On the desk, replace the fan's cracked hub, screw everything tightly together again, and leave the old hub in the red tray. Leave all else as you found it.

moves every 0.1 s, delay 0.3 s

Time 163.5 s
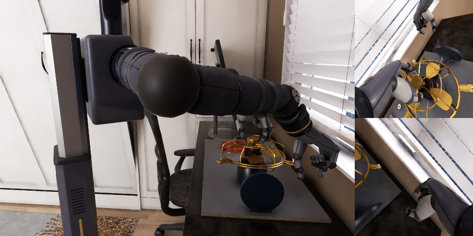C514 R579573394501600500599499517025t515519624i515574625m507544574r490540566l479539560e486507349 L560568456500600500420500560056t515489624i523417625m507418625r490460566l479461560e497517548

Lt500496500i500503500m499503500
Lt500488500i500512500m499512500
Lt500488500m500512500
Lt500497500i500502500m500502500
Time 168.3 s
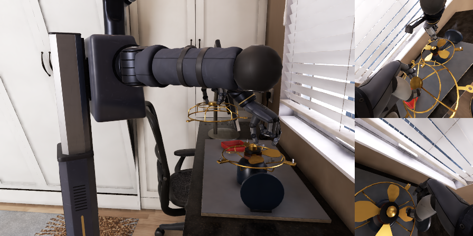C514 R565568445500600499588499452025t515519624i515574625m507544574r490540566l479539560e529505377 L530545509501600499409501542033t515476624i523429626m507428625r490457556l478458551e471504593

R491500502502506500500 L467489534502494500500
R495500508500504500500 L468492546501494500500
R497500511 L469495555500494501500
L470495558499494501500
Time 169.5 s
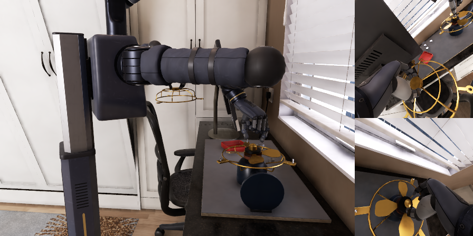C514 R561568455500600500577500436025t515519624i515574625m507544574r490540566l479539560e537506390 L490535573500600500401500515033t515476624i523429626m507428625r490457556l478458551e388504608

L488496516500498500500
L492498510
L494499507501499500500
hold
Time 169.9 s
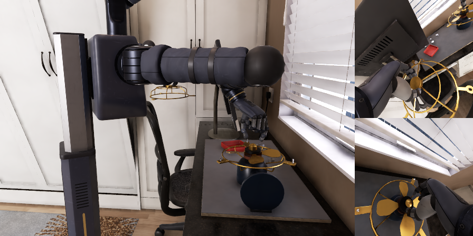C514 R561568456500600500577500436025t515519624i515574625m507544574r490540566l479539560e537506390 L484534585500600500400500510033t515476624i523429626m507428625r490457556l478458551e378504603

hold
hold
hold
hold
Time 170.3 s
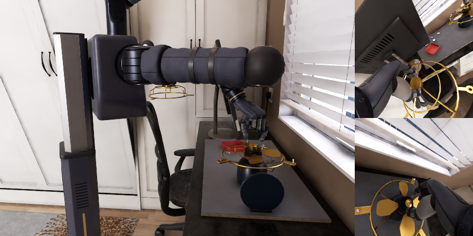C514 R561568456500600500577500436025t515519624i515574625m507544574r490540566l479539560e537506390 L482534588500600500400500508033t515476624i523429626m507428625r490457556l478458551e375504602

hold
hold
hold
R498502499498500502500 L498499500
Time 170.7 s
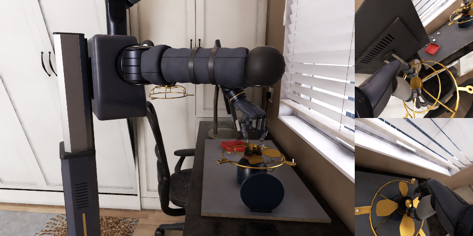C514 R561568456500600500577500436025t515519624i515574625m507544574r490540566l479539560e537506390 L482533587500600500400500508033t515476624i523429626m507428625r490457556l478458551e375504602

R498503500495500504500
R499505501492500507500e513496528
R500507502489500509500e514490534 Le526501514
R500507502488500510500e514489537
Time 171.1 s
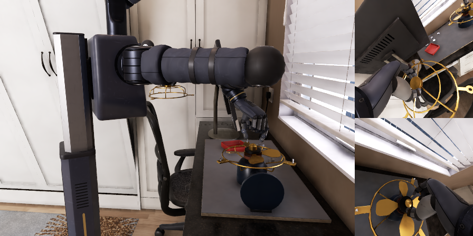C514 R561568456498600497577500436025t515519624i515574625m507544574r490540566l479539560e537506391 L483533587500600500400500508033t515476624i523429626m507428625r490457556l478458551e376504602

R499507502488500511500e513491539 Le526503513
R499506502488500511500e512492540
R499507501487500510500e511491542
R499508500487500510500e509494543
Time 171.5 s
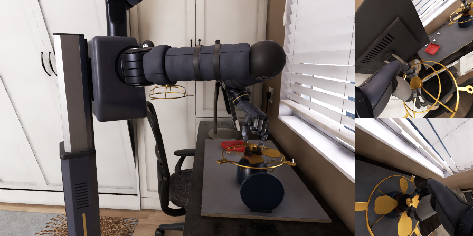C514 R561571456484597481577500436025t515519624i515574625m507544574r490540566l479539560e541502399 L483534588500600500400500508033t515476624i523429626m507428625r490457556l478458551e376505602

R499507501488500510500e508497545
R499508501489500510500e506498543
R498508500490500509500e505502543
R498505500492500506500e503505534
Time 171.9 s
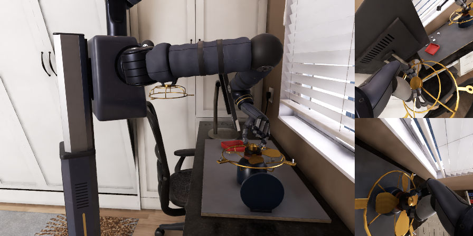C514 R561574456469588463577500436025t515519624i515574625m507544574r490540566l479539560e544497412 L483533587500600500400500508033t515476624i523429626m507428625r490457556l478458551e376504602

R498503500495500504500
R498502499
hold
R498501498500500500500
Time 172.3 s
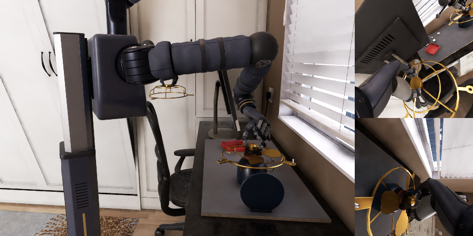C514 R561576456459577451577500436025t515519624i515574625m507544574r490540566l479539560e546495424 L483534588500600500400500508033t515476624i523429626m507428625r490457556l478458551e376504602

hold
Rt500503500i500496500
Rt500511500i501488500
R498500500500499500500t500511500i501488500
Rt500510500i500495500
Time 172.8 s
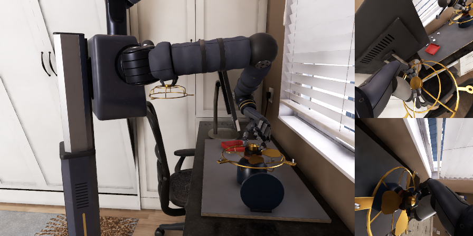C514 R561576456459577451577500436025t515519624i515574625m507544574r490540566l479539560e546495424 L483533587500600500400500508033t515476624i523429626m507428625r490457556l478458551e376504602

R497501499500499500500t500499500i500498499
R497501499t502518494i503479493m500500498r500500499l500500499
R498501499500499500500t504536483i507462481m500500497r500500497l501500497
Rt507547472i511452469m500500497
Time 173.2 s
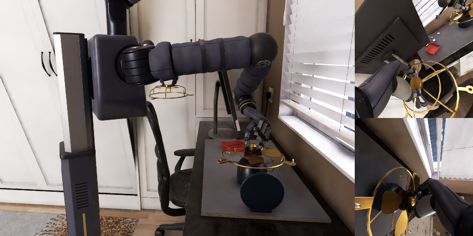C514 R561576456459577451577500436012t515528625i515566626m507544574r490540566l479539560e546495424 L483533587500600500400500508033t515476624i523429626m507428625r490457556l478458551e376504602

R497500500500499500500m500500497r500500497l501501497
R497500500500495500500t507546473i510454470m500500497r500500497l501500497
R498500500500489500500t506543475m500500497l500500498
R497500500500483499500t506541477i511452471m500500497r500500497l500500498
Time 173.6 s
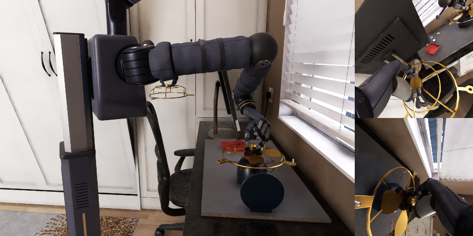C514 R561576456460577450578500438009t515530624i515564625m507544572r490540564l479539557e546495424 L483533587500600500400500508033t515476624i523429626m507428625r490457556l478458551e376504602

R497500500500478499500t505540478i510453472m500500497l500500498
R497500500500476500500t503538480i510453473m500500497r500501497l500501498
R497501500500475500500t502537481i510454474m500500497l500501498e499494507
R497501499499475499500t501536481m500500497r499501498
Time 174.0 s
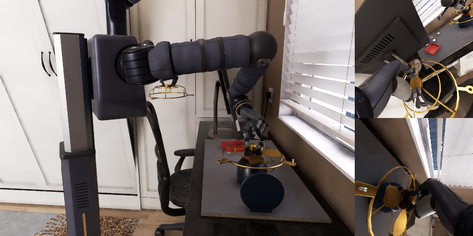C514 R560576456468577444587500451007t517533623i515567625m507544568r490540560l479539554e545494424 L482533588500600500400500508033t515476624i523429626m507428625r490457556l478458551e376504602

R496502499499475499500m500501498r499501498l500501499
R496502499500475500500
R497502499500475500500t498535482i510453473r500501499l500501499
R497502499500479499500e500504493
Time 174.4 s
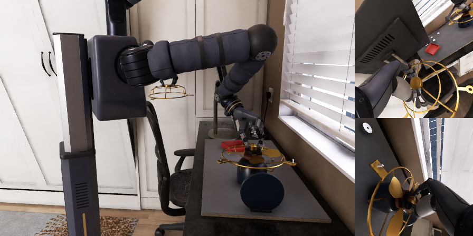C514 R560575456490577437599500485007t520533623i515567625m507544564r490541557l479540552e544490423 L482533588500600500400500508033t515476624i523429626m507428625r490457556l478458551e376504602

R498502499500485499500t498536481i510452472r500501499e501510491
R499502499500492499500
hold
hold
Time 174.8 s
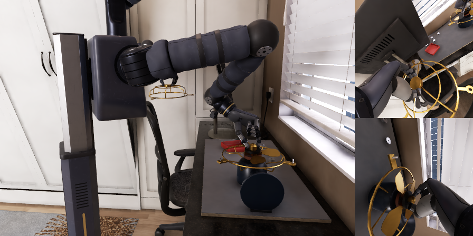C514 R559576456512577437598500519007t519533623i515567625m507545563r490542556l478542551e544488418 L482533587500600500400500508033t515476624i523429626m507428625r490457556l478458551e376504602

Rt500530487i507462482
Rt499511497i502486497
Rt500499500i500501500
Rt501500499i500504500
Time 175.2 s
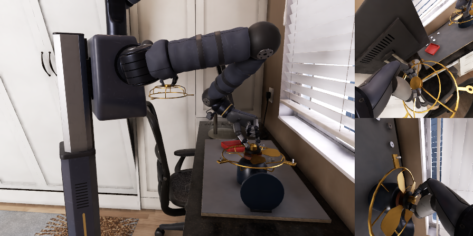C514 R559576456516577438597500525008t517533623i515566625m507545563r490543556l478542551e544490415 L482533587500600500400500508033t515476624i523429626m507428625r490457556l478458551e376504602

Rt501499499i500505500
Rt500498499i500505500
Rt499492500m500499505r500499504l500499504
Rt498491501m500499506r500499503l500499503
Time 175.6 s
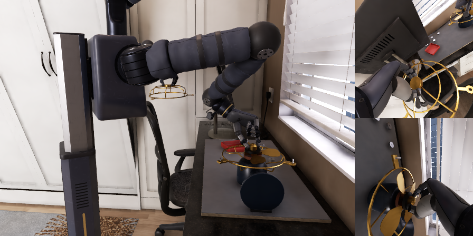C514 R560576456517577438597500525012t517529624i515567625m507545563r490543556l478542551e544489415 L483533588500600500400500508033t515476624i523429626m507428625r490457556l478458551e376504602

Rm500500506r500498506l501498505
Rt498496501m499500506r500499504l500500503
Rt499501500m499500505l500501503
R498501499501503501500t500502500m500500502r500500502l500500502
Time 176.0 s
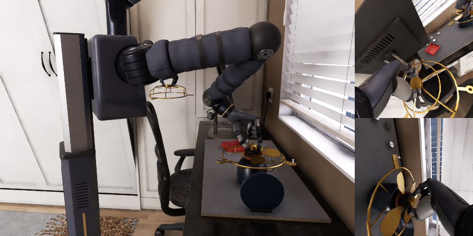C514 R560576456517577438597500525022t516521624i515572625m507544568r490542559l478541554e544490415 L483533587500600500400500508033t515476624i523429626m507428625r490457556l478458551e376504602

R498500499503508501500m500500502r500500502
R499500499506514501500r500500502
R500500498509520501500r500500502l501500501
R501500497512526500500r500500502
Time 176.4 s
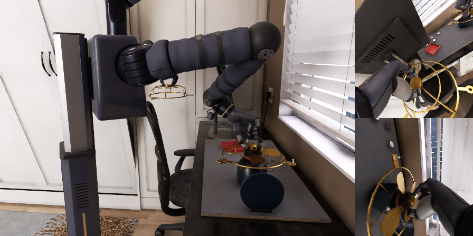C514 R560576456515577438597500524023t515520624i515573625m506544573r490541563l478541557e544490415 L483533587500600500400500508033t515476624i523429626m507428625r490457556l478458551e376504602

R501500496513530499500l500500501
R500500496513532497500l500499501e502510500
R499499496513532495500e502508502
R498499497513532494500e502511502
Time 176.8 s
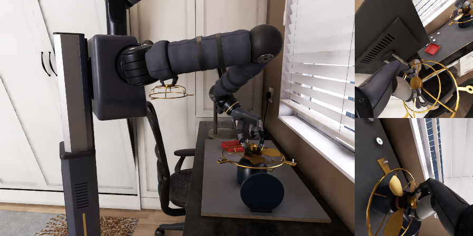C514 R560576456497585447600500495022t515521624i515573625m506544574r490541565l479540558e543492411 L483533588500600500400500508033t515476624i523429626m507428625r490457556l478458551e376504602

R498500497512532492500 Le526503514
R498500496511532491500e502510504
R497500496510532490500e502508505
R497500497508529489500e503508508
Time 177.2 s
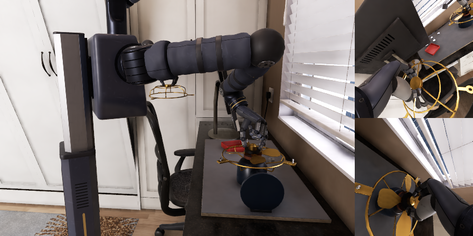C514 R560575456483594471586500449022t515521624i515573625m506544574r490540566l478539559e543495406 L483533588500600500400500508033t515476624i523429626m507428625r490457556l478458551e375503602

R497500498506526490500
R497500499504521492500
R497501498502516494500
R497501499501511495500
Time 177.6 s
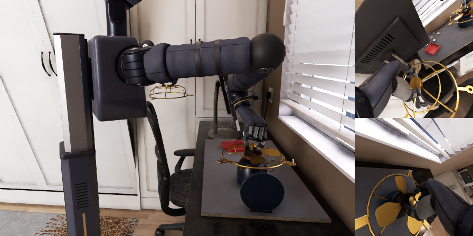C514 R560576455489599493553500415022t515521624i515573625m506544574r490540566l478539559e542498403 L483533587500600500400500508033t515476624i523429626m507428625r490457556l478458551e376505602

R498501499501508496500
hold
R498500499
hold
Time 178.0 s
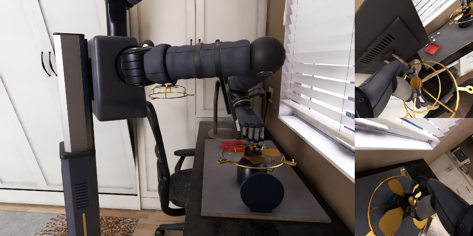C514 R560575455499600500529500404022t515521624i515573625m506544574r490540566l478539559e542500403 L483533587500600500400500508033t515476624i523429626m507428625r490457556l478458551e376505602

hold
Rt500503500i500497500
R498501500t500504500i500496500
R498501500500499500500i500496500 Lt503481495i501509498m498510497
Rt500503500i500496500
R498500499500499500500t500503500i500496500
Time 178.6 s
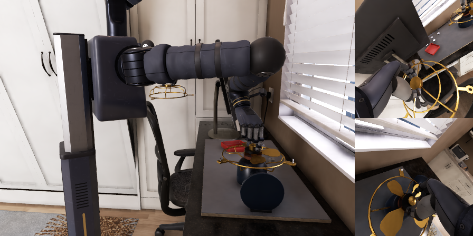C514 R560575455500600500526500403020t515522624i515571625m506544574r490540566l478539559e542500403 L483533587500600500400500508033t515476624i523429626m507428625r490457556l478458551e376505602

R498500499500497500500t500503500i500496500
R498501499500488500500t500503500
R498501500500478500500i500497499e502496506
R498501500500465500500t501511497i502488496m500500498r500500498l501500498
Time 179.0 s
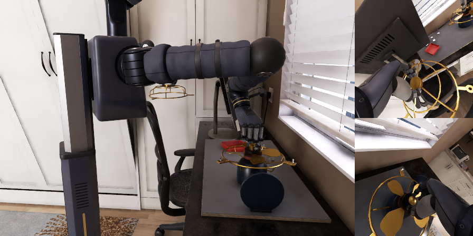C514 R560575455500600500527500404015t515526624i515568625m506544574r490540566l478539559e542500402 L483533587500600500400500508033t516476624i523429626m507428625r490457556l478458551e376505602

R498501499500454500500t501521493i503478492m500500497r500500497
R498500499500450500500i503477492m500500497l501500497e490495479
R498500499500450499500t501520493i504478492m500500497r500500497
R497500500500449499500t502522492i505476491m500500497r500500497l501500497e480507465
